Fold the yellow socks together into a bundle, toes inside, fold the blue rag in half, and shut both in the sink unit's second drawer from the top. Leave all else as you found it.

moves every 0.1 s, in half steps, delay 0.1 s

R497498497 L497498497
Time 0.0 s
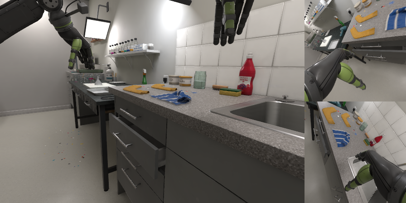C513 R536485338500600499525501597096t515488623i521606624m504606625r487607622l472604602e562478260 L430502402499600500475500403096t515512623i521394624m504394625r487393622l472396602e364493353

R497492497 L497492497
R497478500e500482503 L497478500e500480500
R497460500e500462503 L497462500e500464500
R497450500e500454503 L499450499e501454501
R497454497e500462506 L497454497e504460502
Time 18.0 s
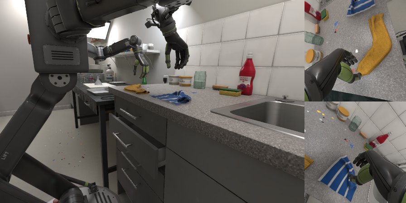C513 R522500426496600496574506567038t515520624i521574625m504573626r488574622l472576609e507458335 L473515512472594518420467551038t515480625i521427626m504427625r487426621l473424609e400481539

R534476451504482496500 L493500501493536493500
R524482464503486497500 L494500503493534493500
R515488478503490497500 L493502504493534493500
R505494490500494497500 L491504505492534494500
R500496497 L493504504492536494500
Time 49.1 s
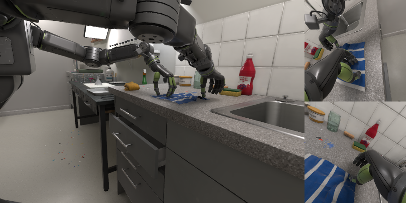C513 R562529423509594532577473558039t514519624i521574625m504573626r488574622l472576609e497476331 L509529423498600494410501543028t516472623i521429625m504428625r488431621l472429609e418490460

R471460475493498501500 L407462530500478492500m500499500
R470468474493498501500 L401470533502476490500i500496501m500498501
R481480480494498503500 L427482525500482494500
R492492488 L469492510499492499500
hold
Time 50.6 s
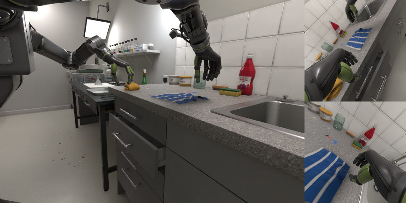C513 R547512406504598517574486566038t515520624i521574625m504573626r488574622l472576609e497464311 L458525439516599500401516498035t515478624i521427626m504428625r488427621l472426609e370498488

R473486465491496503500 L437588518500482494500e415532495
R471486467491496503500 L442590517500482492500
R473484468490496501500 L446594513502482487500
R474484470490498501500 L450596509503480483500
R475484471491498503500 L456594506506476480500
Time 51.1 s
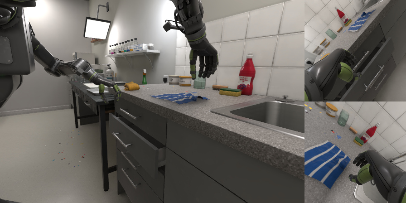C513 R541509397502600510572492569038t515520624i521574625m504573626r488574622l472576609e495462305 L445547443524597504404524483035t515478624i521427626m504428625r488427621l472425609e351506485

R478486474493496501500 L465590503508476476500e445554453
R482486478494496500500 L473582498509478472500e456554448
R485488481496498501500 L479576495511478473500e465556440
R484488483494498503500 L482574492511478473500e474558434
R484488483493498501500 L485576495513478473500e485556432
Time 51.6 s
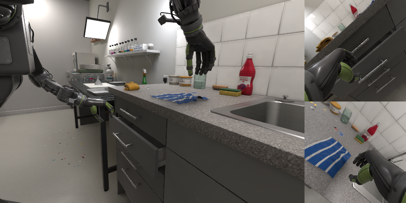C513 R536505391500600503570497571038t515520624i521574625m504573626r488574622l472576609e493460299 L437572443545587519420548465035t515478624i521427626m504428625r488427621l472425609e335523468

R484488483494498500500 L489578497515478472500e499556432
R486488485497498500500 L500576503515480475500
R490492490497498500500 L517572512512486481500
R496494496 L531564521508490485500
L539556527506492489500
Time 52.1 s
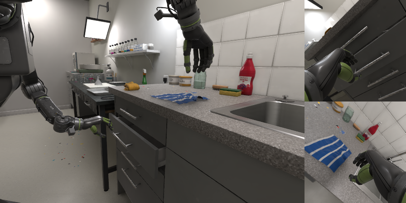C513 R533503387500600500569500572038t515520624i521574625m504573626r488574622l472576609e492459297 L439590445556575535437566460035t515478624i521427626m504428625r488427621l472425609e338534455

L537546525504494493500
L529536522503498497500
L521528516
L515522513
L511516509
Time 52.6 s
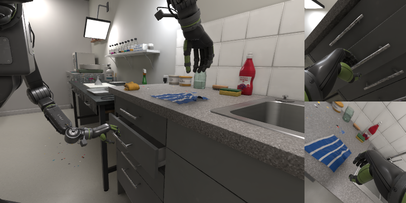C513 R533503387500600500569500572038t515520624i521574625m504573626r488574622l472576609e492459297 L448602451559571539441571461035t515478624i521427626m504428625r488427621l472425609e350540448

L505506506
hold
hold
hold
Lt500495500i500506500m500505500r500505500l500504500
hold
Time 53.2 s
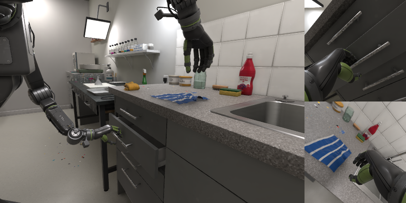C513 R533503387500600500569500572038t515520624i521574625m504573626r488574622l472576609e492459297 L449603452558571539441570461035t515478624i521428626m504428625r488427621l472426609e351540448

Lt500495500i500506500m500506500l500505500
Lt500496500i500506500m500506500r500505500l500505500
Lt500496500i500506500m500506500l500505500
Lt500496500i500506500m500506500r500504500l500506500
Lt500496500i500506500m500506500r500505500l500506500
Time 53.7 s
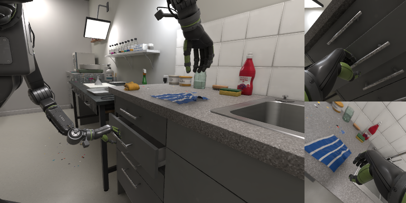C513 R533503387500600500569500572038t515520624i521574625m504573626r488574622l472576609e492459297 L449603452558571539441570461018t515471624i521437626m504437626r488435621l472433610e351540448

Lt500496500i500501500m500506500r500505500l501501500
Lt500496500m500506499r500499500
Lt500496500m500506499r500498500
Lt499496500m500501499
Lt499496500
Lt500495500
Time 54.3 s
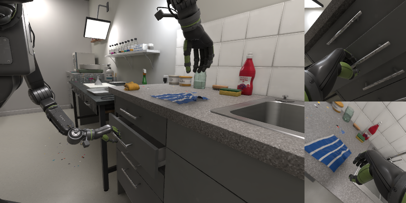C513 R533503387500600500569500572038t515520624i521574625m504573626r488574622l472576609e492459297 L449603452558571539441570461008t515464624i521438626m504443626r488436622l473435610e351540448

Lt500495500
Lt500495500
Lt500498499i500504499r500501500
L494496497t501489495i499509497m501504498r500502499l500502499
L489494494t503478489i499515495m501508497r500504499
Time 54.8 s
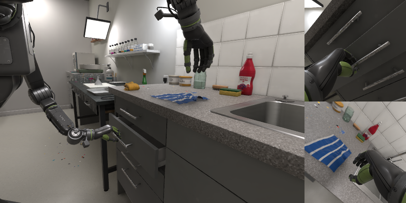C513 R533503387500600500569500572038t515520624i521574625m504573626r488574622l472576609e492459297 L449603452558571539441570461002t515458624i521439626m504443626r488436622l473434610e351540448

L479492490t504471483i499520492m501511495r500505498l500502499
L469492482
L455492473m500507496
L437490460t503474485i498515493m500506497
L422490450i498516493e455494493
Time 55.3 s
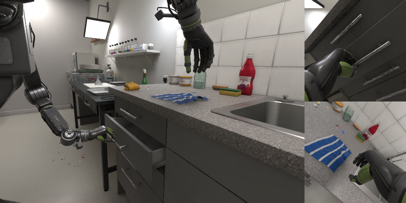C513 R533504387500600500569500572038t515520624i521574625m504573626r488574622l472576609e492459297 L440603446558572539440570461000t516453622i521444625m504447624r487440620l473436609e344540447

L418490445e454494492
L417490447e454494486
L418490448e454494483
L417490447e455494482
L419490447e458494482
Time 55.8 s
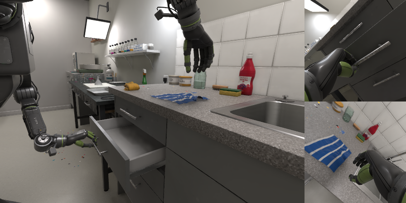C513 R533503387500600500569500572038t515520624i521574625m504573626r488574622l472576609e492458297 L421603433558571539440570460000t515453622i520444624m504447624r487440620l473436609e335538443

L419490447
L419488447
L429488454
L449490466
L471490481
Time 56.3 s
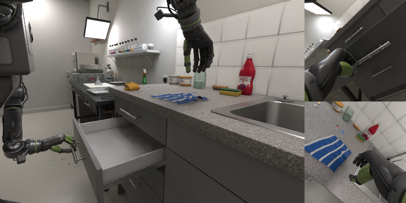C513 R533503387500600500569500572038t515520624i521574625m504573626r488574622l472576609e492459297 L401603420558572539440570460000t515454622i520445624m504448624r487440620l473436609e325537438

R497498500 L487490493
hold
hold
Rt500498500i500502500m500502500r500502500l500502500 L494488497t503477488i500512495m500503498
L493486496t501491496i500504498m500501499
L493486496t500501500i500499500m500499500r500499500l500499500
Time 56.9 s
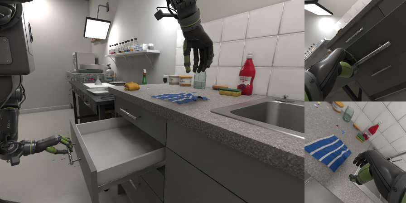C513 R533503387500600500569500572039t515520624i521574625m504573626r488574622l472576609e492459297 L399603418558571539441570460000t515454622i521445624m504448624r487440620l473436608e323537436

L493486496t500502500i499497500m500497500r500497500l500497500
L489488494500500500500t500501499i500494501m500496500r500494500l500494500
L487488493t500513499i500484501m500488500r500486501l500486501
L481478488t500521499i500480500m500481500l500486500
L473464489500502503500t500523499i500484500m500481499r500489501l500491500
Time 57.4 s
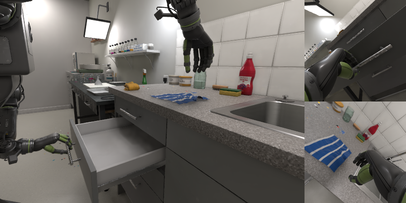C513 R533503387500600500569500572042t515518624i521576625m504575626r488576622l472577609e492459297 L398600417559571540442571460011t515465624i520438625m504440625r487434620l473430609e322536436

L477436502495506510500t500512500i500494500m500489500r500496501l500499500
L488410519488512517500t500502501i501501501m500498501
L509402533487514521500t500497501m500502501e472434590
L531406539487512521500e491442583
L562424543490510518500e512464563
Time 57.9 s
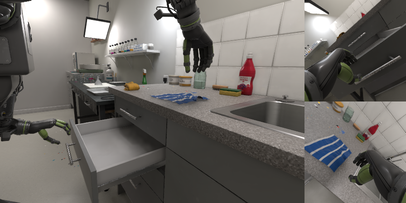C513 R533503387500600500569500572042t515518624i521576625m504575626r488576622l472577609e492459297 L394582419552580531431560461044t515483624i521425626m504424626r487424622l473422609e313524450

L585442543492506515500e528488545
L594450541493504513500e543504534
L594452541491504514500
L594452541492504515500
L594448538492504515500
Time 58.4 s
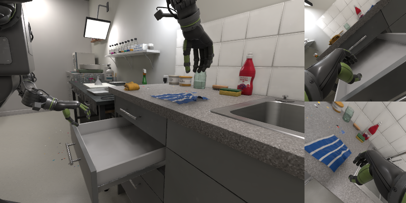C513 R533503387500600500569500572042t515518624i521576625m504575626r488576622l472577609e492459297 L415566430540589520420545461042t515482624i521425626m504425626r487424622l473423609e321520463

L588440532492504515500e585510532
L583430524492504515500e597506532
L573418511492504515500e604506526
L564410500491504517500e611504519
L557406493491506517500e619498512
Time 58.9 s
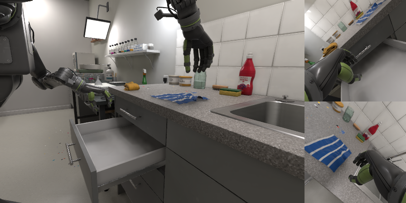C513 R533503387500600500569500572042t515518624i521576625m504575626r488576622l472577609e492458297 L438549438528595513413530462042t515482624i521425626m504425626r487424622l473423609e345523471

L554404490492506515500e627488506
R499498501 L555404489492504515500e632476499
R500502506 L560410490492504515500e630466492
R502508514501498501500 L574424494493504513500e618460485
R504516521503498503500 L588442497493500510500e604460479
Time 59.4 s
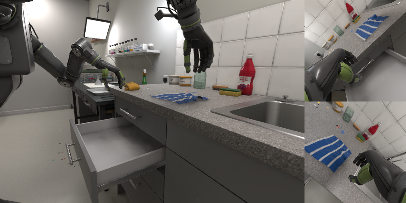C513 R533504388500600500569500572042t515518624i521576625m504575626r488576622l472577609e493459298 L456522435512599505407513465042t515482624i521425626m504425626r487424622l473423609e385517471

R506520530504498502500 L598464501493498507500
R509526536504498502500 L603488504493498504500
R510528540506496503500 L606502510493496501500
R510530543506496503500 L606508510494494500500e554466479
R510530543504496502500 L606510510496494498500e553456483
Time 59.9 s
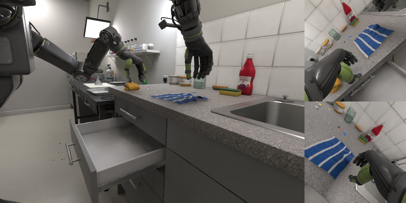C513 R536510396497600503567499574042t515518624i521576625m504575626r488576622l472577609e495461304 L481516436506600499407505463042t515482624i521425626m504425626r487424622l473423609e402510465

R512530541504498502500 L606512510494494497500e553460472
R512530541506498503500 L606512510493496498500
R510532540506496503500 L600516510494496497500
R508542531 L582530508497496497500
R505552523503498500500 L559546507497496497500e528484468
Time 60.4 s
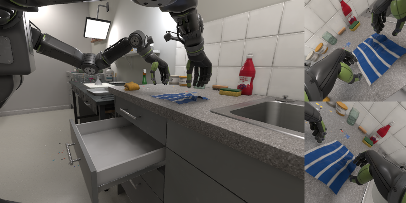C513 R540521408494600508565498576042t515518624i521576625m504575626r488576622l472577609e498467317 L513520438506600493409502458042t515482624i521425626m504425626r487424622l473423609e419498454

R501552513 L530552505e510494488
R497548503 L505550506e499508499
R496534501 L496540504
R497524500 L494528503
R497510500 L496512501
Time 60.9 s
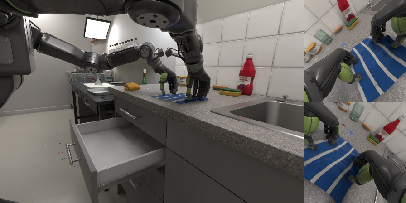C513 R541533410494599508564498577042t515518624i521576625m504575626r488576622l472577609e498472319 L519531439506599492410502457042t515482624i521425626m504425626r487424622l473423609e420498452

hold
L497506503
Lm500499500
Rt500505500i500496500m500494500r500494500l500494500 Lt500496500i500507499m500505500r500506500l499504500
hold
Ri500496500m500494500r500494500l500494500 Lr500506500l500504500
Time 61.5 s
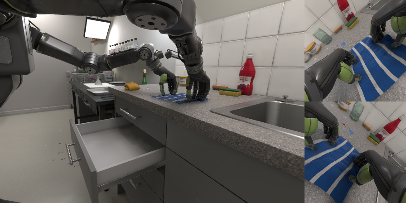C513 R541534410494599509564497577041t515519624i521575625m504574626r488575622l472577609e498473319 L519532439507599492410503457040t515481624i521426626m504426625r487425622l473423609e420499452

Rt500504500i500496500m500494500r500494500l500495500 Lt500496500i500504500m500505500r500506500l500505500
Rt500504500i500496500m500494500r500494500l500495500 Lt500496500i500503500m500505500r500506500l500505500
Rt500504500i500496500m500494500r500494500l500495500 Lt500496500i500503500r500506500l500505500
Rt500504500i500496500m500495500r500494500l500495500 Lt500496500i500504500m500504500r500506500l500505500
Rt500504500i500496500m500495500r500494500l500495500 Lt500496500m500504500r500506500l500505500
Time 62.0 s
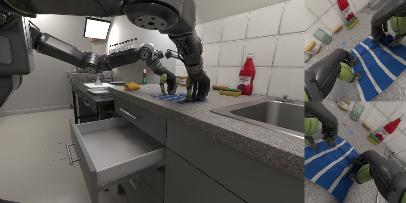C513 R541534410494599509564497577026t515525624i521568625m504563625r488564622l472567609e498473319 L519532439507599491410503457027t515477624i521435625m504434625r487436622l473431609e420499452

Rt500505500i500496500m500495500r500494500l500495500 Lt500496500i500504500m500504500r500506500l500505500
Rt500505500i500496500m500495500r500494500l500495500 Lt500495500i500504500m500504500r500506500l500505500
Rt500505500i500496500m500495500r500494500l500495500 Lt500495500i500504500m500504500r500506500l500505500
Rt499505500i500496500m500495500r500494499l500495500 Lt499495500i500504500m500504500r500506500l500506500
Rt499505500i500495500m500495500r500494499l501495500 Lt499495500i500504500m500504500r500506499l500506500
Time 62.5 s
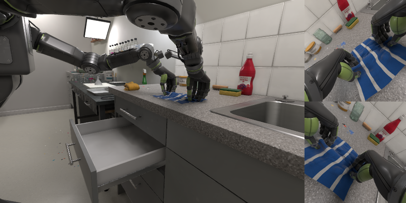C513 R541534410494599509564497577014t516530624i521562625m504556625r488556622l472560609e498473319 L519532439507599491410503457016t516472624i521440625m504440625r487444622l473438609e420499452

Rt499505500i500495500m500495500r500494500l501495500 Lt499495500i500504500m500504500r500506499l500506500
Rt500505500i500495500m500496500l500495500 Lt500495500i500504500m500504500r500505500l500506500
Rt500505500i500495500m500496500r500497500l500495500 Lt500495500i500504500m500504501r500503500l500506500
Rt500506500i500495500m500496501l500495500 Lt500495500i500505500m500504501l500505500
Rt500506500i500495500 Lt500495500i500505500m500504501
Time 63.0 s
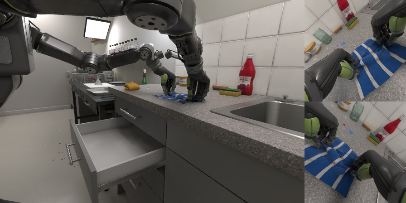C513 R541534411494599509564497577001t515536625i521555626m504549625r488548622l472552609e498473319 L519532439507599492410503457003t515465624i521446625m504446625r487452622l472448610e420499452

Rt500508499i500494499m501500500r500499500 Lt500495500i500505499m500504500
Rt500504498i500493498m500501499 Lt500494500i500505499m500504501
Rt500510497i499496499m500497499 Lt500493499
Rt501517494i499493497m500494498 Lt500493498i499505499m500501500
Rt502524491i498490495m501492497 Lt501484495i498510497m500503498
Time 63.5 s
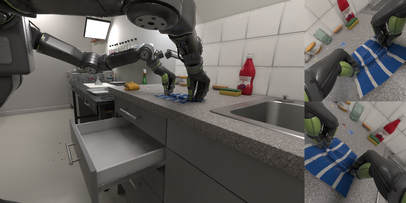C513 R541534411494599509564497577000t515537625i522551626m504549625r488547622l472549609e498473319 L519532439507599492410503457000t515462626i522449626m504452626r487453622l472451610e420499452

Rt502524491i499489495 Lt502477491i498513495m500505497
Lt502476491i498513495
R497504497 L494504503
R497502497 L496502504
R496500498 L496500504
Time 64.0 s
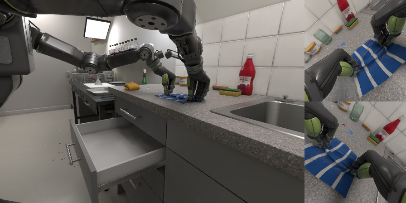C513 R541534411494599509564497577000t516538625i522552626m504549626r488547622l472549609e498473319 L519532439507599492410503457000t515461625i521449626m504452625r487453622l472451610e420499452

R496496498 L496496504
R497482497 L494484503
R497466497 L496468501
R492448497499502501500 L493448498499500501500
R486438494498502504500e502468496 L489436494
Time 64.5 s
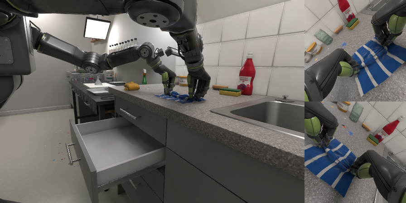C513 R541529410494599509564498576000t516539625i522552626m504549626r488547622l472549609e498470318 L519528439507599491410502457000t515461625i521449626m504452625r487453622l472451610e421496453

R483428491498502504500 L485430492497500503500
R482426490498502504500 L483428494496498504500
R482426490497502506500 L483426491496500504500
R482430490497502506500 L485430490496500504500
R485446492 L487446493
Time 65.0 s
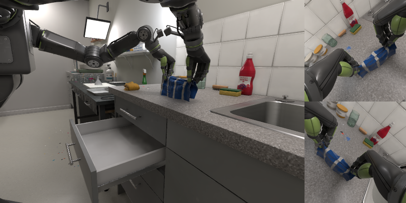C513 R537513408490599507566501575000t516539625i522552626m504549626r488547622l472548609e497462315 L516511437504599489410499456000t515461625i521449626m504452625r487453622l472451610e422489454

R487464495497500503500 L490462495499500501500e505472506
R493480498 L493480498e503478509
hold
hold
hold
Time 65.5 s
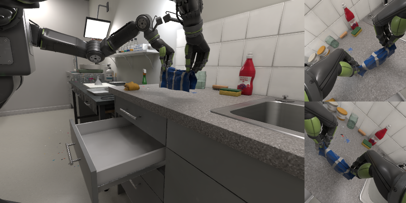C513 R535504407488599506566504575000t516539625i522552626m504549626r488547622l472548609e497459315 L514502436503599487410497456000t515461625i521449626m504452625r487453622l472451610e424484455

hold
hold
hold
hold
hold
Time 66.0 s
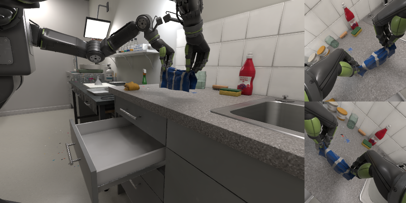C513 R535504407488599506566504575000t516539625i522552626m504549626r488547622l472548609e497459315 L514503436502599487410497456000t515461625i521449626m504452625r487453622l472451610e424484455

hold
hold
hold
R475496499500502500500 L473496501499500501500
R448496500 L448496500
R418496498499502501500e495486480 L421494501497502500500
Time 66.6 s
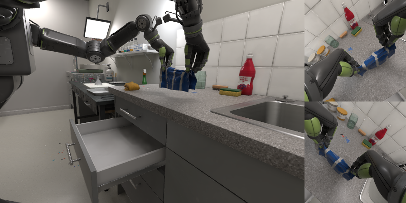C513 R534504407488599506567504574000t516539625i522552626m504549626r488547622l472548609e497459314 L512503436502599487410496456000t515461625i521449626m504452625r487453622l472451610e423484456

R397496499497502503500 L402492502e452520557
R388494498497502503500 L392494503497502503500e446508562
R390496500497502503500 L391496501497502506500e446510554
R391498498498502504500 L391496501497502506500
R393498497498502504500 L392494500497502506500e445504547
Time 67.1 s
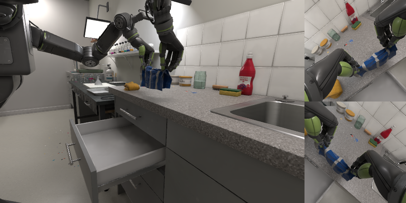C513 R508504406486599505568506573000t516539625i522552626m504549626r488547622l472548609e495455309 L487502435501599485410494458000t515461625i521449626m504452625r487453622l472451610e409490471

R391504496497502506500 L393502497497504506500e435484556
R391516496 L394512498e428484555
R400536496496500504500 L401534497497502506500e431504541
R414558493494502505500 L412558495496502507500e433530525
R432578490496502507500 L431578491496502507500
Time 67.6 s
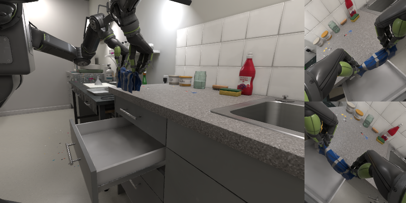C513 R479508405483599503569510572000t516539625i522552626m504549626r488547622l472548609e496454313 L459506435497599483409490460000t515461625i521449626m504452625r487453622l472451610e392490483

R448590489497500506500 L448590489497502506500
R458598488497500506500 L458598488497500506500
R462600486497500506500 L461598488497500506500
R462600486498500504500 L461598488497500506500
R464600488498500504500 L462598489
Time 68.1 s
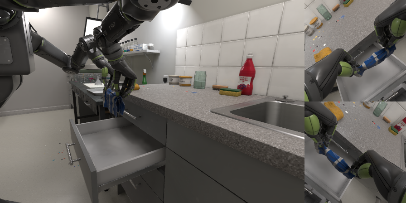C513 R465532402478597499569516571000t516539625i522552626m504549626r488547622l472548609e498466320 L444530432492598480409484461000t515461625i521449626m504452625r487453622l472451610e375503484

R468598489496502504500 L466598491497500503500
R472594491496502504500e494558520 L473596492496502504500
R479592492498500504500e490554515 L480592494497502506500
R486590494498500504500 L485590495498500504500
R493586496 L489586497
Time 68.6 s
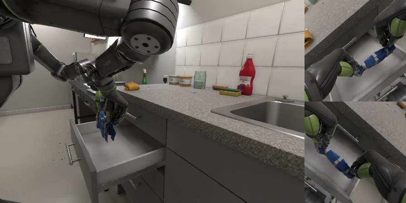C513 R456559399474596497569521570000t516539625i522552626m504549626r488547622l472548609e496484325 L436557429487596477410479462000t515461625i521449626m504452625r487453622l472451610e362513481

R497582497499500501500 L493582498497500503500
R499580499497500503500 L497580497498500504500
R501578501498500504500 L501580501498500504500
R511570506497500506500 L510572507498500504500
R519562512497500506500 L517562512497500506500
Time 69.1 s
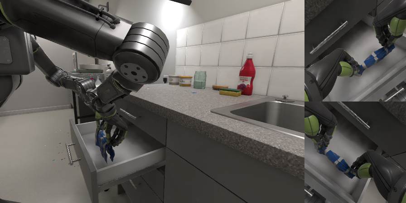C513 R455582398470595494568525569000t516539625i522552626m504549626r488547622l472548609e492497327 L435580429484595475411475463000t515461625i521449626m504452625r487453622l472451610e358520475

R528552518496502507500 L526552516496500507500
R531544521494502508500 L531544521494500508500
R535538522496500507500 L533538521493498507500
R533534521496500507500 L532536522496498507500
R531532521494500508500 L531532521496500507500
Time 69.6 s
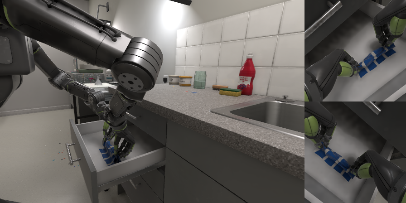C513 R462597403464593490566533568000t516540625i522552626m504549626r488547622l472548609e490501333 L442595433477593470413467464000t515461625i521449626m504452625r487453622l472451610e365523472

R529528519494500508500 L529528519494500508500
R528524518496500507500 L526526516494500508500
R522520515497500506500e493498534 L522520515497500506500
R511510509497500503500 L510510507
L501500501500500500500
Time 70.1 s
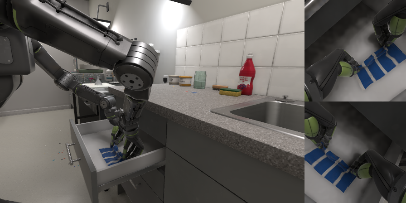C513 R470605408457589486563541566000t516540625i522552626m504549626r488547622l472548609e488501343 L450603438471589465416459466000t515461625i521449626m504452625r487453622l472451610e374524469

R499498499 L499498499
hold
Ri498489496m500493496l500501500 Lt502478491
R500498500503500497500t500514495i499495498m500499498r499505500l499505501 L500498500503500494500t501487495i499506498m500499499r500494501l499495501
R501498501506500495500t500499498i500507500m500509499r500510500l499511501 L501498501507500490500t501504498i500489501m500485501r500486501l498487501
